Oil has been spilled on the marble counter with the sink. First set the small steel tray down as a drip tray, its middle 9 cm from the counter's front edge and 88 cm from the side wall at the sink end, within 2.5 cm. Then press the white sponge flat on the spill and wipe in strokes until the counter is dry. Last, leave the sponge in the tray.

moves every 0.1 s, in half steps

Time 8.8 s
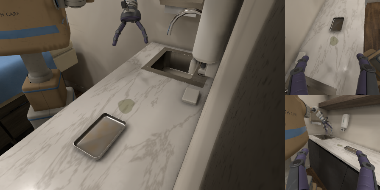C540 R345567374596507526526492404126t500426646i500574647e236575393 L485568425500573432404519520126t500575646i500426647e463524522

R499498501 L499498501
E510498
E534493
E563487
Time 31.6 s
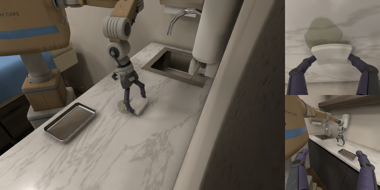C540 R345567374596507526526493404126t500426646i500574647e236575393 L495616376530594483549500587083t500550646i500450646e487527435

L470510517
L458502525
L449498529
L446498532
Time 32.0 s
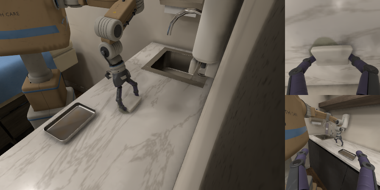C540 R345567374596507526526492404126t500426646i500574647e236575394 L486617381530594483549500587083t500550646i500450646e487528436

L445498530e493490487
L445498530e491482480
L446496528e489486474
L451498511e481484464
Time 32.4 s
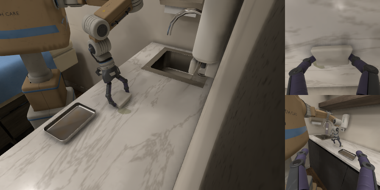C540 R344567374596507526526493404126t500426646i500574647e236574394 L475617387530594483549500587083t500550646i500450646e486526433

L460498489e476482456
L493496473e483490470
L524496466i500503501
L544500469
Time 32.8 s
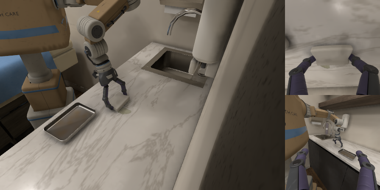C540 R344567374596507526526493404126t500426646i500574647e236575393 L474617381530594483549500587084t500550646i500449646e483523427

L552498473
L554496472
L552498473i500505500
L552498473i500504500
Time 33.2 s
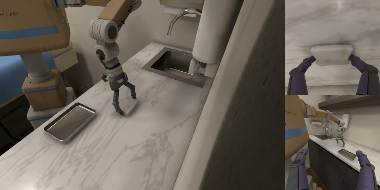C540 R344567374596507526526493404126t500426646i500574647e236575394 L486617374529594484549500587084t500550646i500450647e484524429

L547496471i500503500
L518496466i500504500
L487498464i500505500
L462496488i500503500
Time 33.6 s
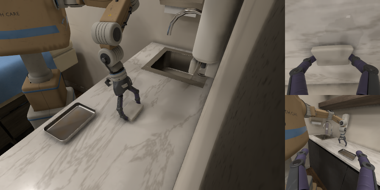C540 R345567374596507526526493404126t500426646i500574647e236575393 L489617368529594483549500587083t500550646i500450646e481525425

L448496516
L447496529
L446498534e496494495
L447498531e492492488
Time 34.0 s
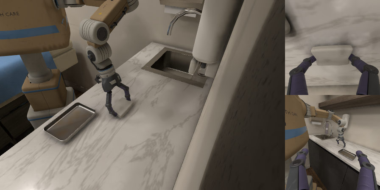C540 R344567374596507526526492404126t500426646i500574647e236575394 L477617373530594483549500587083t500550646i500450646e481524424

L447496529i500502500
L449488529
L454476525e486478484
L461450510e479450482
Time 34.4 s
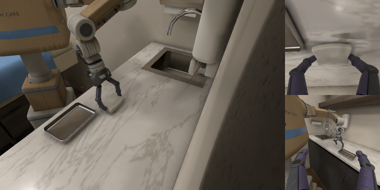C540 R344567374596507526526493404126t500426646i500574647e236575393 L468614378530594483549501587083t500550646i500450646e479522422

L466430489e469430479
L447446464e448446455
L423474445e428476430
L410492432e412492421
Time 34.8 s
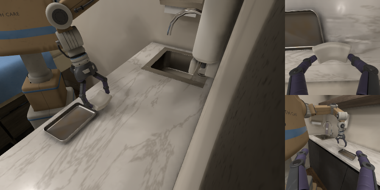C540 R344567374596507526526493404126t500426646i500574647e236575393 L454605369530594483549500587083t500550646i500450646e469511413

L408498431500498500500e402490427
L409498435e401498435
L418496442e412506450
L435498455e430512463
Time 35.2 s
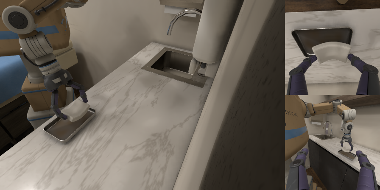C540 R344567374596507526526493404126t500426646i500574647e236575393 L436605356530594484548499588083t500549646i500450646e449511399

L457498469e452508479
L479498484
hold
L501498504
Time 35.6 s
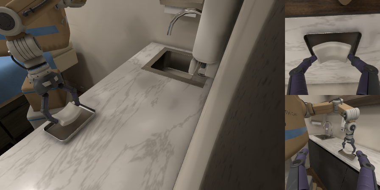C540 R344567374596507526526493404126t500426646i500574647e236575393 L431605352530594484548500588083t500549646i500450646e442512397

hold
hold
hold
L503498503
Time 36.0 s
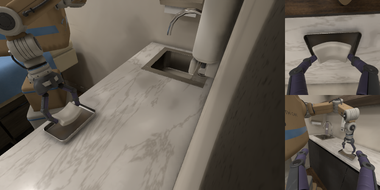C540 R344567374596507526526493404126t500426646i500574647e236575394 L431605352530594483548500588083t500549646i500450646e442512397

hold
L503498503
hold
hold
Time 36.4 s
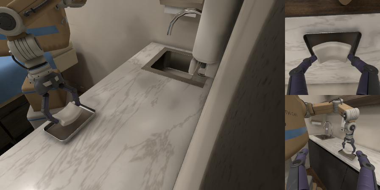C540 R344567374596507526526493404126t500426646i500574647e236575393 L432605352530594483548500588083t500549646i500450646e442512397

L501512504
L501526504
L503534503
L501536504
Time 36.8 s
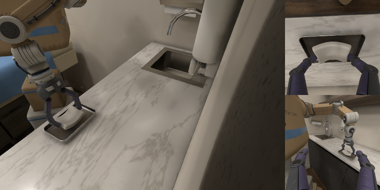C540 R344567374596507526526493404126t500426646i500574647e236575393 L432610352530594484548500588083t500549646i500450646e442515396

L501530502
L501522504
L501510504
L501504504
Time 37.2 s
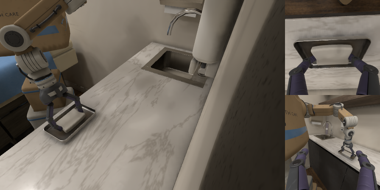C540 R344567374596507526526493404126t500426646i500574647e236575393 L432615352530594483548500588083t500550646i500450646e442519395

hold
hold
Lt500507500i500495500
Lt500517500i500484500
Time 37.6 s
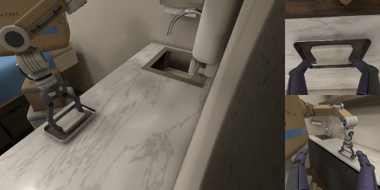C540 R344567374596507526526493404126t500426646i500574647e236575393 L432615352530594483548500588086t500551646i500448646e442519395

Lt500518499i500483500
Li500488500
Lt500502500i500498500
Lt500497501i500503500
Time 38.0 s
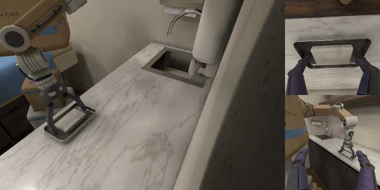C540 R344567374596507526526493404126t500426646i500574647e236575393 L432615352530594483548500588118t500568646i500433646e442519395

L501494502t500496501
L501476502
L499454504
L494428508e497452510
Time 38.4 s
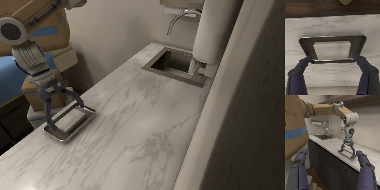C540 R344567374596507526526493404126t500426646i500574647e236575393 L432609353530594483548500588111t500564646i500436647e443516396

L487412511e486428515
L476402517e477420519
L469408521e470422523
L473424518e471438521
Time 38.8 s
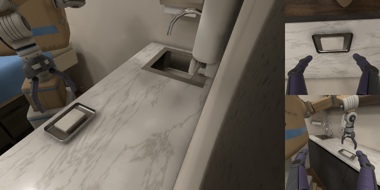C540 R344567374596507526526492404126t500426646i500574647e236575394 L426590356530594483548501588111t500564646i500436647e439500400

L482450515e481466513
L491474510e491486505
hold
hold
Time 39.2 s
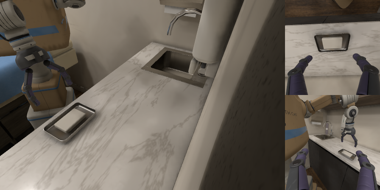C540 R344567374596507526526493404126t500426646i500574647e236575393 L424585357530594483548500588111t500564646i500436647e437495402

hold
hold
hold
hold
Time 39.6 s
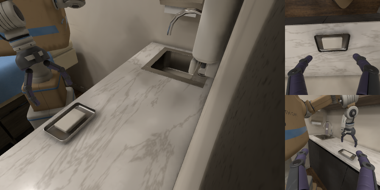C540 R344567374596507526526493404126t500426646i500574647e236575393 L424585357530594483548500588111t500564646i500436647e437495402

hold
hold
hold
hold
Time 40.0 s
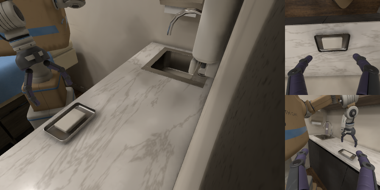C540 R344567374596507526526493404126t500426646i500574647e236575393 L424585357530594483548500588111t500564646i500436647e437495402

hold
hold
hold
hold
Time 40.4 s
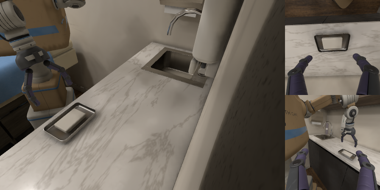C540 R344567374596507526526493404126t500426646i500574647e236575393 L424585357530594483548500588111t500564646i500436647e437495402

done
